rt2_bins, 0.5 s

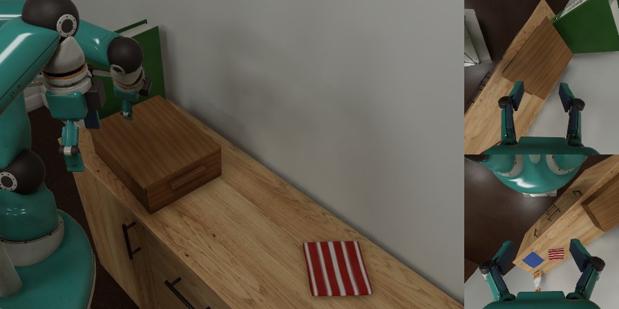R 303 24 527, 0 0 -100, 0 100 0, 96. L 296 376 363, -14 50 -86, 18 86 47, 65. Camera 560 -564 1059, -1 74 -68, 100 3 1

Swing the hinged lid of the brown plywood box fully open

0 128 128 128 128 128 128 0 115 97 75 188 153 115 114
